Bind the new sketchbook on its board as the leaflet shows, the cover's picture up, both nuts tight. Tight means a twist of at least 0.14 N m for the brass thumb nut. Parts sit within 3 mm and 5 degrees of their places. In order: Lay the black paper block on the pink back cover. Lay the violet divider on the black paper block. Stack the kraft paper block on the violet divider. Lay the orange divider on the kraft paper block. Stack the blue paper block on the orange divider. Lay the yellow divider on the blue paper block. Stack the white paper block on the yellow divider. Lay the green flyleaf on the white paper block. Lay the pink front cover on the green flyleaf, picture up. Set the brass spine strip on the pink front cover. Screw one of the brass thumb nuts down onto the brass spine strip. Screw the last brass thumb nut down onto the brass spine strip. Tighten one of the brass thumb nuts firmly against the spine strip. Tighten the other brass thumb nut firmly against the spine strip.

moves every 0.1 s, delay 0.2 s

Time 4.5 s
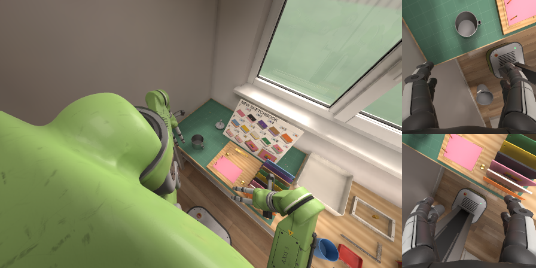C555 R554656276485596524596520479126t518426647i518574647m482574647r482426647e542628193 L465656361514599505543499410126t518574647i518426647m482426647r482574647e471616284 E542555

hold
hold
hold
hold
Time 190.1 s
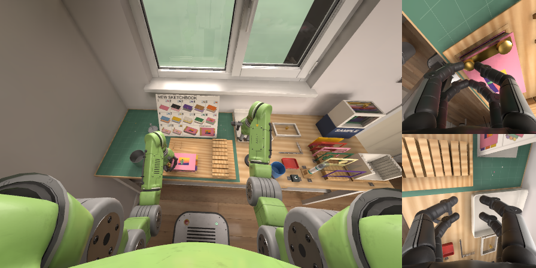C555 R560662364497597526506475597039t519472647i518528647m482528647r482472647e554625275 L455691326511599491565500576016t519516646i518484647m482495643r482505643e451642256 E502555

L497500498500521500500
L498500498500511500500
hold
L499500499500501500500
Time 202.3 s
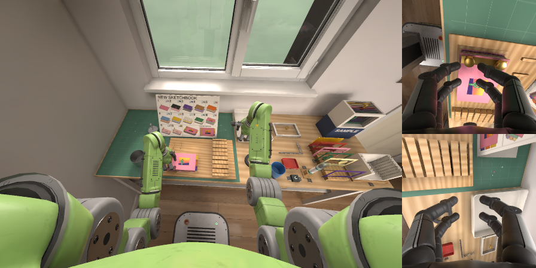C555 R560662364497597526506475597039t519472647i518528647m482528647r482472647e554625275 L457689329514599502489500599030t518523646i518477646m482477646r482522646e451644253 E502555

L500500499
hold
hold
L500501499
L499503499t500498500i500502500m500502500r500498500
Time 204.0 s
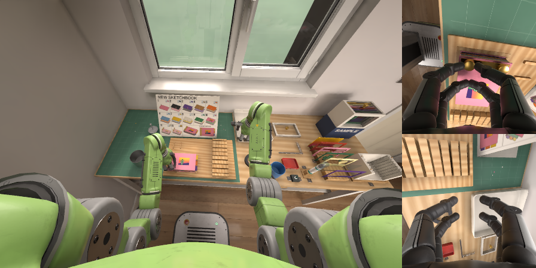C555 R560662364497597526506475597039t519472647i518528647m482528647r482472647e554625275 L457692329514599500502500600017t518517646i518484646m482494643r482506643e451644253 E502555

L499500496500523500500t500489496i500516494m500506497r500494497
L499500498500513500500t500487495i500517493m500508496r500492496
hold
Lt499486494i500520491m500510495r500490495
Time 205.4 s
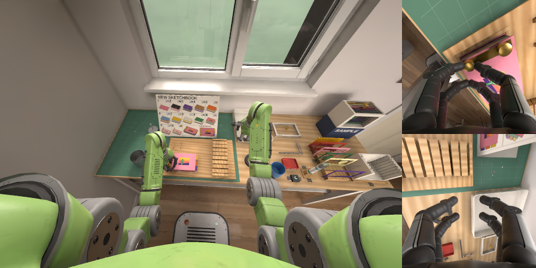C555 R560662364497597526506475597039t519472647i518528647m482528647r482472647e554625275 L455692326511599491564500577015t519516646i518484646m482495642r482505642e451642255 E502555

hold
L502500497i501523489
Li501524489
Lt499487495i501518493m500511495r500489495
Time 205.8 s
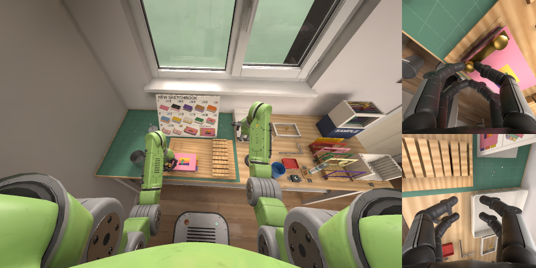C555 R560662364497597525506475597039t519472647i518528647m482528647r482472647e554625275 L455692326510599490574499567014t519515646i518485646m482495642r482505642e452641255 E502555

Lt500496498i500506498m500504498r500496498
Lt500501500i500499500m500499500r500501500
Lt500501500i500499500m500499500r500501500
Lt500501500i500499500m500498500r500501500
Lt500502500i500498500m500498500r500502500
Lt499505500i500495500m500493501r500508501
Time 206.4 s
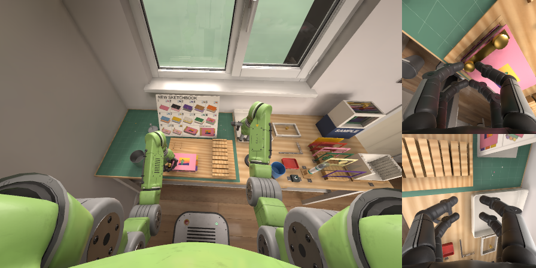C555 R560662364497597526506475597039t519472647i518528647m482528647r482472647e554625275 L455692326510599490574499567019t520518646i518483646m482493643r482507643e451642256 E502555

Lt499506500i500494500m500489502r500511502
Lt499503500i500496500m500489502r500511502
Li500499500m500492502r500508502
L500499499500499500500m500495502r500505502
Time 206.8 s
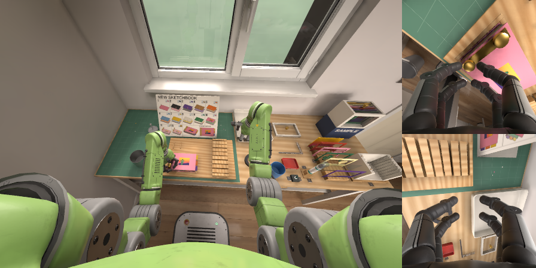C555 R560662364497597526506475597039t519472647i518528647m482528647r482472647e554625275 L455692326510599490574499567030t519523646i518478646m482484644r482516644e451642256 E502555

L501496500500494500500
L501493501500487500500r500502501
L502490507500474500500m500499500
L503490513500461500500
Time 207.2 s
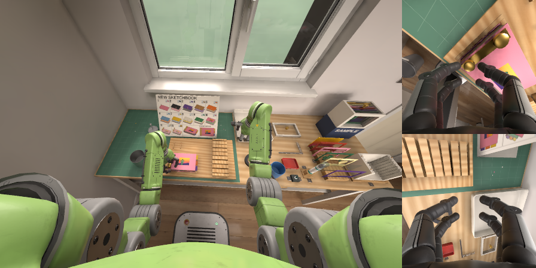C555 R560662364497597526506475597039t519472647i518528647m482528647r482472647e554625275 L455691326511599490571499571030t519523646i518477646m482478646r482522646e451642256 E502555

L504492521500450500500
L503496526500444500500
L502498529500442500500
L500499530500441500500
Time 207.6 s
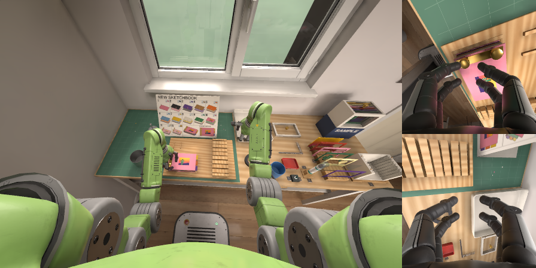C555 R560662364497597526506475597039t519472647i518528647m482528647r482472647e554625275 L457688333514599497520500598030t519523646i518477646m482477646r482523647e451643260 E502555

L498499528501440500500
L497500523501442500500
L497501516501448500500
L496501509500456500500
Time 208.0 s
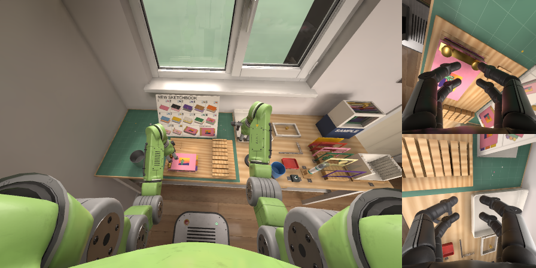C555 R560662364497597526506475597039t519472647i518528647m482528647r482472647e554625275 L456688345511599508441500581030t519523646i518477646m482477646r482523647e451644265 E502555

L497501504501471500500
L498501501501485500500
L499500499500495500500
hold
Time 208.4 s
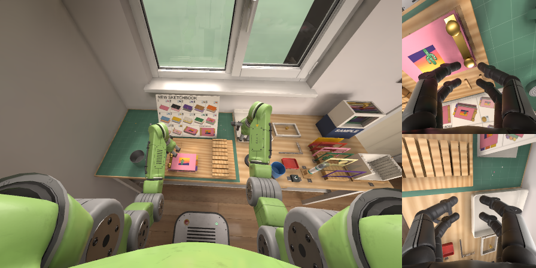C555 R560662364497597526506475597039t519472647i518528647m482528647r482472647e554625275 L455689349505599513408499540030t519523646i518477646m482477646r482523647e452644265 E502555

hold
hold
L500501499
L501503499t500498500i500502500m500502500r500497500
L501505499t500492500i500507500m500508500r500491500
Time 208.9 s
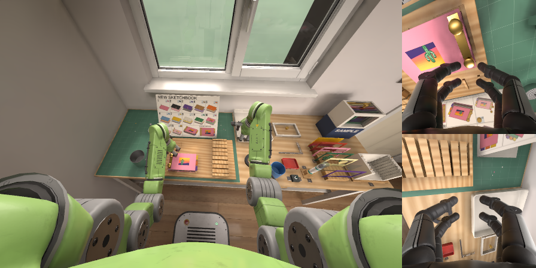C555 R560662364497597526506475597039t519472647i518528647m482528647r482472647e554625275 L455689349505599513408500538030t519523646i518477646m482477646r482523647e452644265 E502555

L501506499t500496500i500502500m500502500r500498499
L500506499t500495499i500508498m500509498r500491497
L500504499t500494498i500511497m500511496r500489496
hold
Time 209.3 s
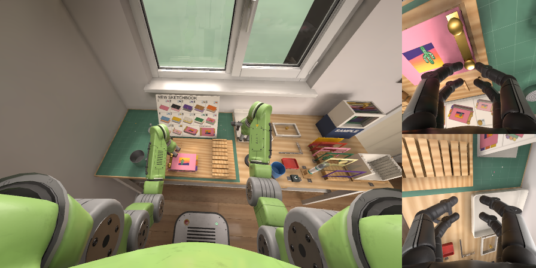C555 R560662364497597526506475597039t519472647i518528647m482528647r482472647e554625275 L455691349505599513408500538021t519518646i518481646m482482646r482518646e452644265 E502555

Lt500492498i500510497m500507498r500493498
Lt500491497i500512496m500505498r500495498
L500500499500502500500t500490496i500513495m500505498r500494498
L501500499500509500500t500489496i500515495m500506498r500494498
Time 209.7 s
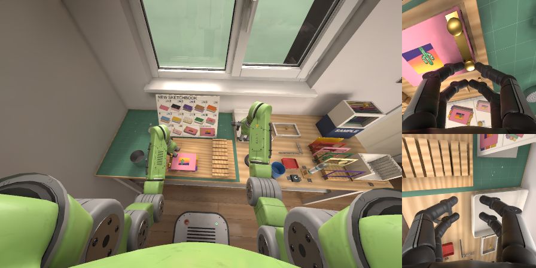C555 R560662364497597526506475597039t519472647i518528647m482528647r482472647e554625275 L455692349505599513408499538017t519517646i518484646m482493643r482507643e452644265 E502555

L502501498500518500500t500488496i500516494m500507497r500493497
L503501497501527499500i500517494m500508497r500492497
L503500496500531499500t500487495i500519492m500509496r500491496
L503500496500525500500
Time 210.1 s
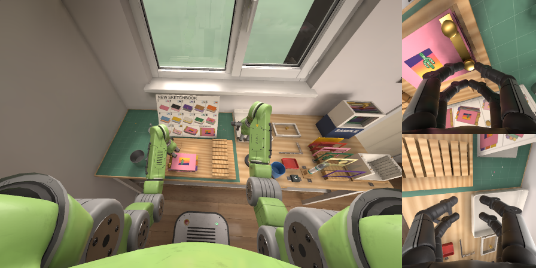C555 R560662364497597526506475597039t519472647i518528647m482528647r482472647e554625275 L456692349507599512415499553016t519516646i518484646m482494643r482506643e452644266 E502555

L502501498500516500500t500485494i500521491m500511495r500489495
L501501498500507500500i500522491m500512494r500488494
Lt499484493i500523489m500513493r500487493
Lt499483493i500525489m500514493r500486493
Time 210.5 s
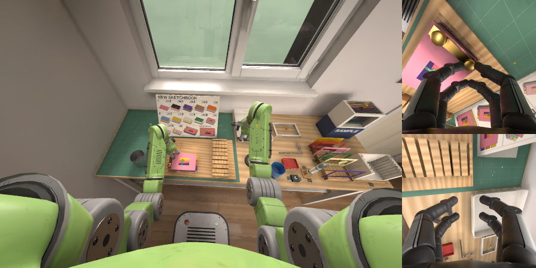C555 R560662364497597526506475597039t519472647i518528647m482528647r482472647e554625275 L457692348510599509436500576016t519516646i518484646m482494643r482505643e451644266 E502555

hold
L500500499500501500500
L500500498500506500500
L501500497500513500500
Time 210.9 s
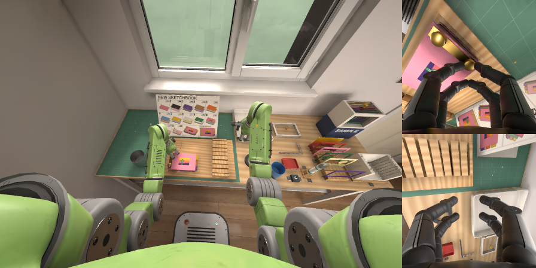C555 R560662364497597526506475597039t519472647i518528647m482528647r482472647e554625275 L457692348510599509436499577016t519516646i518484646m482494643r482505643e451643266 E502555

L502501496500523500500
L502500495500531500500
L501500496500528499500
L501501497500520499500
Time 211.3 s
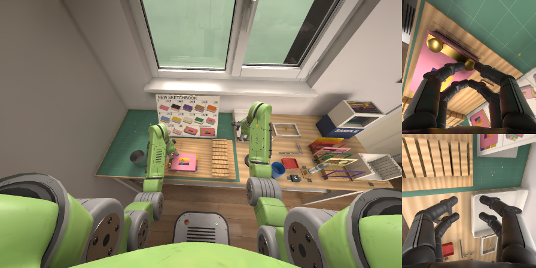C555 R560662364497597526506475597039t519472647i518528647m482528647r482472647e554625275 L457691347512599506461499592016t519516646i518485646m482494643r482505643e451643267 E502555

L501500498500511500500
hold
hold
hold
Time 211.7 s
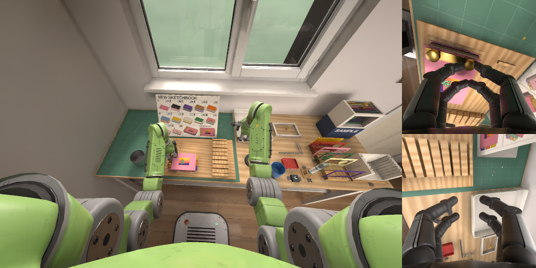C555 R560662364497597526506475597039t519472647i518528647m482528647r482472647e554625275 L458691346513599503480500598016t519516646i518484646m482494643r482505643e451643268 E502555

L500500498500506499500
L500500497500514499500
L500501496500524500500
L500501495501530500500
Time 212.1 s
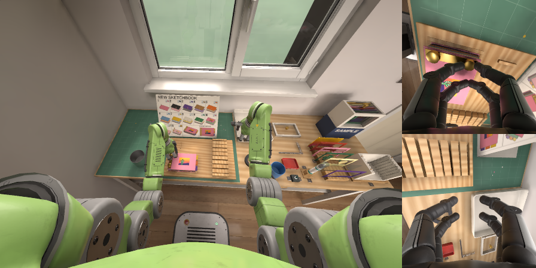C555 R560662364497597526506475597039t519472647i518528647m482528647r482472647e554625275 L458691346514599502485500599016t519516646i518484646m482494643r482505643e451642268 E502555

L500500495501528500500
L500500496500521500500
L500501498500511500500
L500500499500504500500
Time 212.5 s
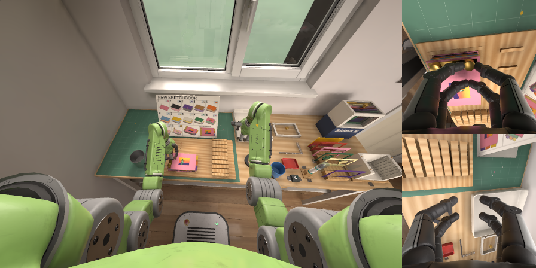C555 R560662364497597526506475597039t519472647i518528647m482528647r482472647e554625275 L458692344514599497525499597016t519516646i518484646m482494643r482505643e451641269 E502555

L500500499
hold
L500500499500501500500
L500500498500506500500
L499501498500513500500
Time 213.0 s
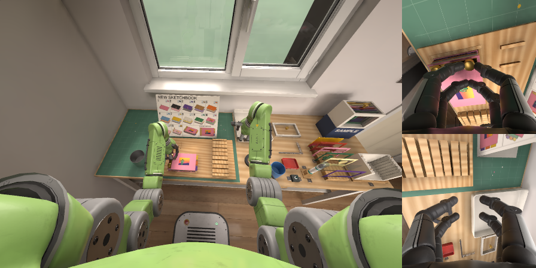C555 R560662364497597526506475597039t519472647i518528647m482528647r482472647e554625275 L458692344513599497528499596016t519516646i518484646m482494643r482505643e451641269 E502555

L499501497500523500500
L498500496500530500500
L498500496500528500500
L498500497500521500500
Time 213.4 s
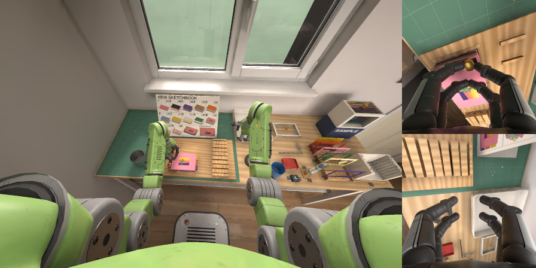C555 R560662364497597526506475597039t519472647i518528647m482528647r482472647e554625275 L457692343512599495544499590016t519516646i518484646m482494643r482505643e451641270 E502555

L499500498500512500500
hold
hold
L500501498500506500500
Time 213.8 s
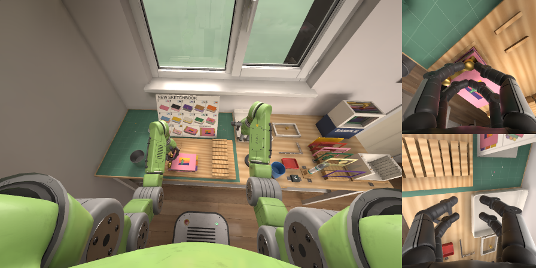C555 R560662364497597526506475597039t519472647i518528647m482528647r482472647e554625275 L456692342510599491569499572016t519516646i518484646m482494643r482505643e451640271 E502555

L499501498500514500500
L497500497500524500500
L496500497500530500500
L497500497500528500500
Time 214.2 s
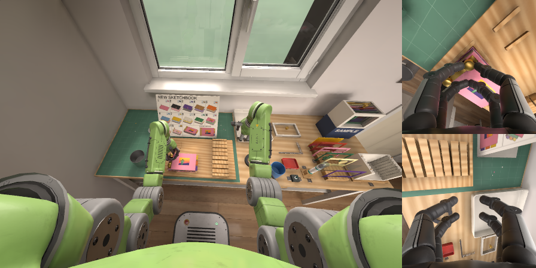C555 R560662364497597526506475597039t519472647i518528647m482528647r482472647e554625275 L456692342509599490578499562016t519516646i518484646m482494643r482505643e451639272 E502555

L498500498500521500500
L499500499500511500500
hold
Li501525488
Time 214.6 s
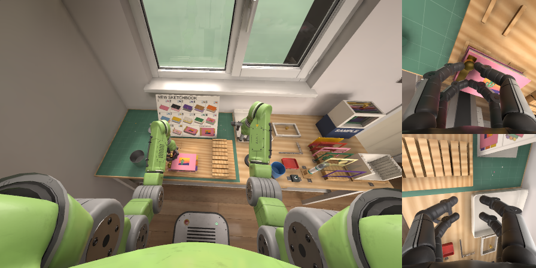C555 R560662364497597526506475597039t519472647i518528647m482528647r482472647e554625275 L455692341505599488594499534016t519516646i518484646m482494643r482505643e452638272 E502555

hold
L500501499500502500500
L499501499500507500500
L498500498500514500500
L497500498500524500500
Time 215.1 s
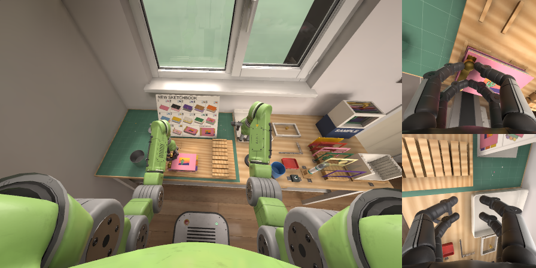C555 R560662364497597526506475597039t519472647i518528647m482528647r482472647e554625275 L455692341505599488595499530016t519516646i518484646m482494643r482505643e452638272 E502555

L496500499500531500500
L496500499500528500500
L497500499500520501500
L499500499500511501500
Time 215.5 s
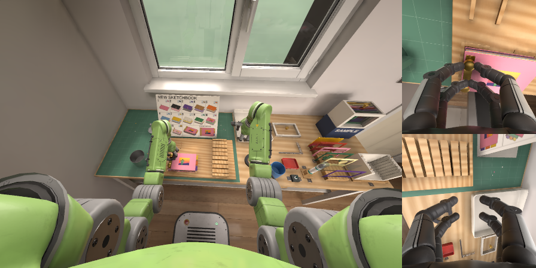C555 R560662364497597526506475597039t519472647i518528647m482528647r482472647e554625275 L453692341501599487600499501016t519516646i518484646m482494643r482505643e452637272 E502555

hold
Li501525488
Li501525488
Lt500488495i501520492m500511495r500489495
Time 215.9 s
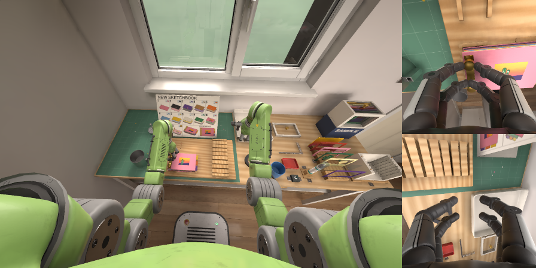C555 R560662364497597526506475597039t519472647i518528647m482528647r482472647e554625275 L453692341498599487598500483016t519516646i518484646m482494643r482505643e452636272 E502555

Lt500496498i500507497m500504498r500496498
Lt500501500i500499500m500499500r500501500
Lt500501500i500499500m500499500r500501500
Lt500502500i500499500m500499500r500502500
Lt500502500i500499500m500498500r500502500
Lt500505500i500495500m500492501r500508501
Lt499504500i500494500m500489502r500512502
Li500496500m500490502r500512502
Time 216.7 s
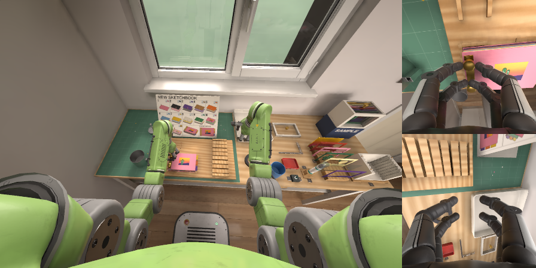C555 R560662364497597526506475597039t519472647i518528647m482528647r482472647e554625275 L453692341498599487598500483022t519519646i518481646m482491643r482508643e452636272 E502555

Li500499500m500493502r500508502
Lm500495501r500505501
L500497499500495500500m500497501r500503501
L501493499500487500500
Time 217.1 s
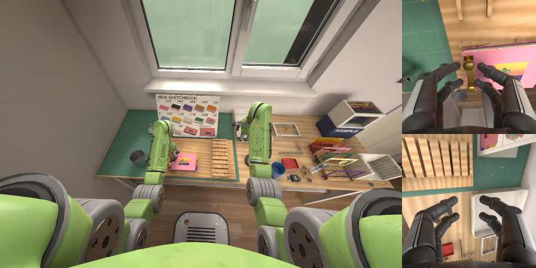C555 R560662364497597526506475597039t519472647i518528647m482528647r482472647e554625275 L453692341498599487598500482030t518522646i518476646m482480646r482521646e452636272 E502555

L503490500500474500500
L505490500500462499500
L506493501500452499500
L507496501500445500500
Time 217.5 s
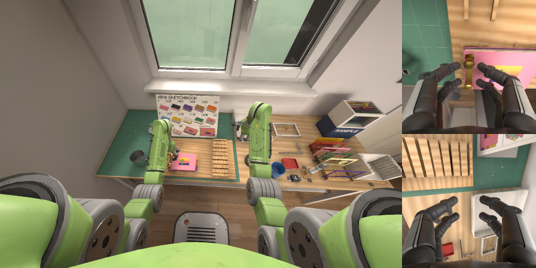C555 R560662364497597526506475597039t519472647i518528647m482528647r482472647e554625275 L453690341500599487600500501030t518523646i518477646m482478646r482523646e452636272 E502555

L507499503500442500500
L505500505500441500500
L504501505500442499500
L502501506500445499500
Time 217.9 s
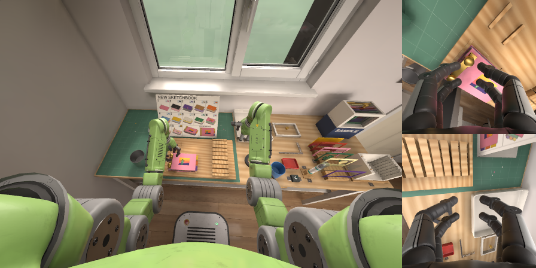C555 R560662364497597526506475597039t519472647i518528647m482528647r482472647e554625275 L457688342510599492566499575030t518523646i518477646m482478646r482523646e451639271 E502555

L501501504500455500500
L501501503500468500500
L501501501500482500500
hold
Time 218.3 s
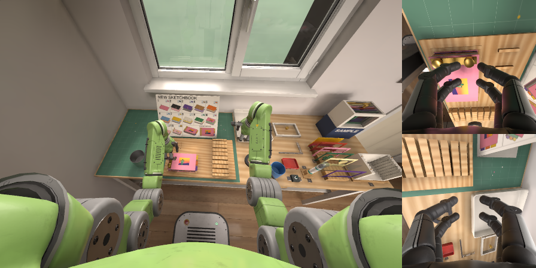C555 R560662364497597526506475597039t519472647i518528647m482528647r482472647e554625275 L458688345514599500502499600030t518523646i518477646m482478646r482523646e451642269 E502555

hold
hold
hold
L500501499
L500503500t500498500i500502500m500502500r500498500
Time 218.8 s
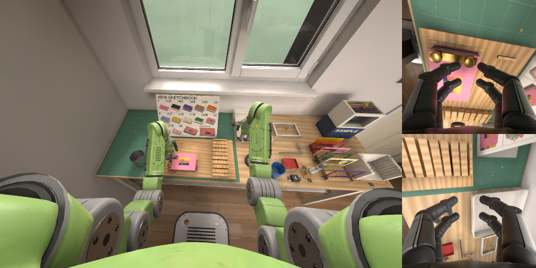C555 R560662364497597526506475597039t519472647i518528647m482528647r482472647e554625275 L458689345514599502491500600030t518523646i518477646m482478646r482523646e451642268 E502555

L500505500t500493500i500508500m500508500r500492500
L500506500t500497500i500503500m500502500r500498500
L500505499t500495499i500508498m500508498r500492498
L500503499t500499500i500502500m500502500r500498500
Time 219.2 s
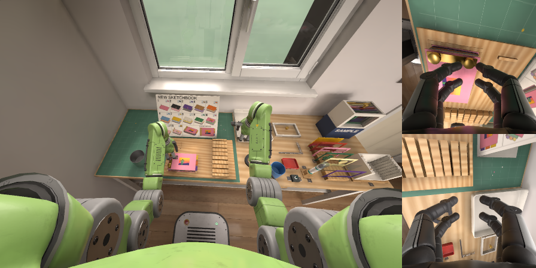C555 R560662364497597526506475597039t519472647i518528647m482528647r482472647e554625275 L458691346514599502491500600021t518518646i518481646m482482646r482518646e451642269 E502555

Li500499501m500503501r500496501
Lt500502501m500502501r500497501
Lt500498500i500504499m500503499r500497499
L500500498500502500500t500491497i500514495m500512495r500488495
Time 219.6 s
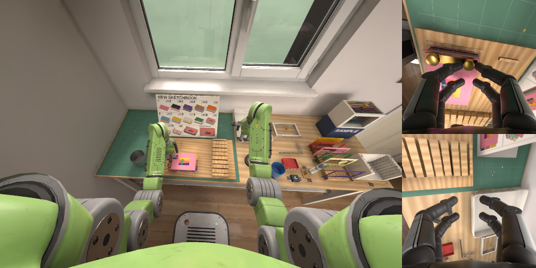C555 R560662364497597526506475597039t519472647i518528647m482528647r482472647e554625275 L458692346514599502491499600021t518518646i518481647m482485647r482514647e451642269 E502555

L500500497500510500500t500484493i500523490m500520490r500481490
L500500497500519500500
L499500496500527500500t500483493i500523490m500514493r500486493
L499499495500531500500i500524490
